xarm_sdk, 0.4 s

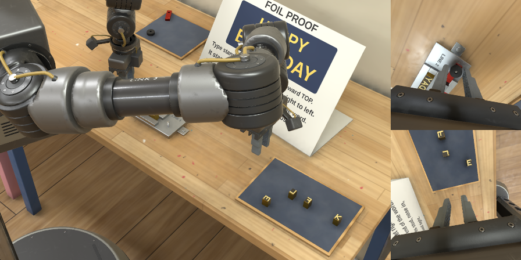R 523 -321 124, 0 0 -100, -91 -41 0, 23. L 367 110 36, 0 0 -100, 70 72 0, 31. Base. Camera -10 -1035 1055, 32 63 -71, 89 -45 1
right.set_servo_cartesian([522.8, -320.9, 124.1, -179.8, -0.3, -65.9])
right.set_gripper_position(177)
left.set_servo_cartesian([367.0, 109.7, 36.2, -179.9, -0.1, 135.9])
left.set_gripper_position(239)
base.move(0.0, 0.0, 0.0)

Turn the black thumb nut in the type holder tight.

right.set_servo_cartesian([522.8, -320.9, 123.9, -179.8, -0.3, -65.9])
left.set_servo_cartesian([367.0, 109.2, 36.2, -180.0, -0.1, 137.4])
left.set_gripper_position(0)
